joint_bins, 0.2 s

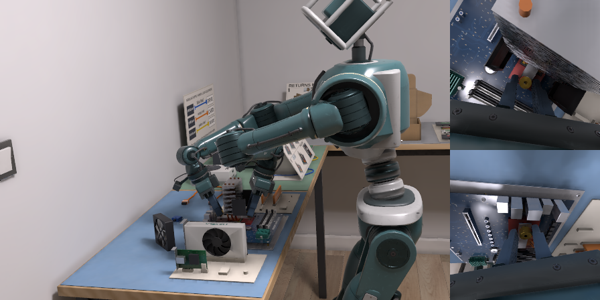R joints 74 2 -95 46 -87 96 -153, 484 -49 48, -38 -12 -92, 32 -95 0, 25. L joints 74 1 -106 98 -128 89 -57, 380 -51 48, 36 12 -92, 31 -95 0, 24. Torso joints 458. Base. Camera -23 1584 638, 27 -94 -22, -96 -26 -8

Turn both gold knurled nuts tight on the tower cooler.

130 123 121 131 119 130 94 57 122 118 135 111 136 145 160 57 128 128 128 128
